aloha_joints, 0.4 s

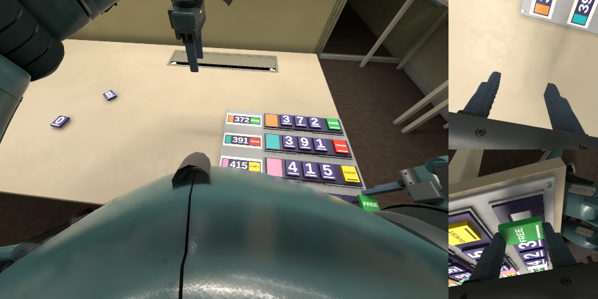R joints 74 138 -102 137 -68 62 -89, 138 -375 56, 12 46 -88, -97 25 0, 48. L joints 98 3 -83 56 -88 101 -52, 549 1 207, 0 0 -100, -97 26 -1, 58. Torso joints 285. Base. Head -8 58. Camera 98 -10 448, 53 -8 -85, -14 -99 0
[1.713, 0.055, -1.440, 0.976, -1.532, 1.760, -0.901, 0.52, 1.300, 2.406, -1.787, 2.397, -1.190, 1.086, -1.554, 0.43, 0.285, 0.000, 0.000, 0.000, -0.144, 1.007]

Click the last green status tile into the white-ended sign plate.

[1.713, 0.056, -1.440, 0.977, -1.532, 1.760, -0.901, 0.52, 1.299, 2.419, -1.766, 2.387, -1.166, 1.111, -1.571, 0.35, 0.285, 0.000, 0.000, 0.000, -0.144, 1.007]
